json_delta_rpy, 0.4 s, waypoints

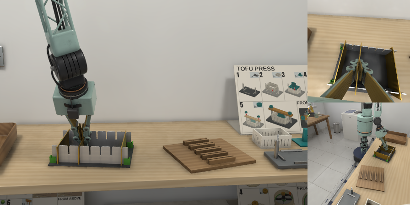R 106 -794 57, 35 -33 -88, -67 -74 1, 2. Base. Camera -1032 -111 553, 72 -64 -26, -66 -75 2

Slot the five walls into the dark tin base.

{"arm": {"position": {"x": 0.0, "y": 0.0, "z": -2.0}, "rotation": {"roll": 0.5, "pitch": -0.1, "yaw": 0.0}, "grip": 0.13}}
